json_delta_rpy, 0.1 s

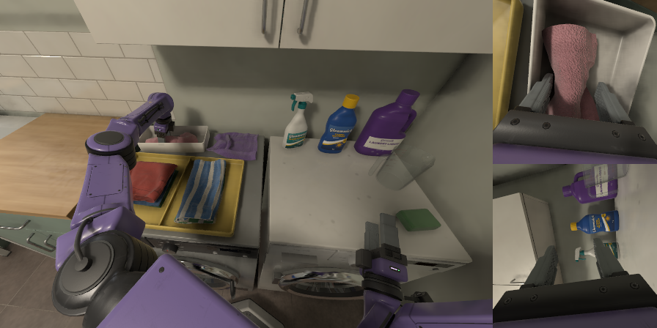R 463 -133 150, 97 19 17, 17 4 -99, 59. L 489 741 36, -5 30 -95, 85 52 12, 69. Base. Head 32 46. Camera 119 43 572, 59 37 -72, 53 -85 0

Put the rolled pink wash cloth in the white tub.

{"left": {"position": {"x": 0.0, "y": -2.5, "z": 8.8}, "rotation": {"roll": -0.2, "pitch": -0.8, "yaw": -0.1}, "grip": 0.75}}
